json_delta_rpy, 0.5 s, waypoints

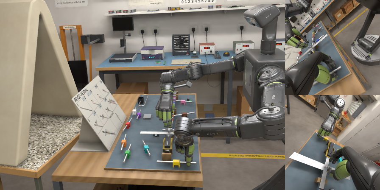R 472 135 109, -4 5 -100, 17 98 4, 22, tips 15 29 124, 24 65 126, 7 65 126, -10 40 66, -22 39 59. L 382 343 37, 0 0 -100, 0 100 0, 19, tips 15 -30 125, 24 -63 126, 6 -64 126, -9 -39 61, -22 -39 56. Base. Camera 378 1431 683, 15 -94 -31, -99 -14 -5

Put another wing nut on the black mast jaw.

{"right": {"position": {"x": -0.1, "y": 0.0, "z": 0.1}, "rotation": {"roll": 0.1, "pitch": -0.1, "yaw": 0.0}, "thumb": {"thumb_x": 0.0, "thumb_y": -0.3, "thumb_z": 0.3}, "index": {"index_x": 0.0, "index_y": 0.1, "index_z": 0.1}, "middle": {"middle_x": 0.0, "middle_y": -0.4, "middle_z": 0.1}, "ring": {"ring_x": 0.0, "ring_y": -0.1, "ring_z": 0.0}, "little": {"little_x": 0.2, "little_y": 0.0, "little_z": 0.1}}, "left": {"position": {"x": -0.8, "y": -0.5, "z": 28.4}, "grip": 0.20, "thumb": {"thumb_x": 0.1, "thumb_y": 0.9, "thumb_z": 0.0}, "index": {"index_x": 0.0, "index_y": -0.8, "index_z": 0.1}, "middle": {"middle_x": 0.0, "middle_y": 0.2, "middle_z": 0.1}, "ring": {"ring_x": 0.0, "ring_y": 0.0, "ring_z": 3.1}, "little": {"little_x": 0.8, "little_y": 0.0, "little_z": 3.0}}, "base": {"forward": 0.0, "left": -0.1, "turn_left": 0.0}}
